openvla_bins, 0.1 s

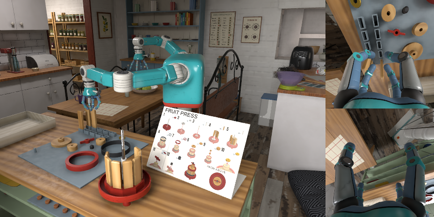R -189 -314 1955, 0 95 31, -17 31 -94, 126, tips 0 -73 123, 72 0 123, 0 72 123, -72 0 123. L -414 -5 1421, 1 95 32, 7 32 -95, 32, tips 0 23 123, 23 0 123, 0 -22 123, -23 0 123. Base. Camera 632, 0 -95 -31

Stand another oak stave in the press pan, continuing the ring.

128 128 128 128 128 128 255 128 128 128 128 128 128 128 128 128 128 128 128 123 123 145 128 120 126 65 128 128 128 128 128 128 128 128 128 128 128 128 128 128 128
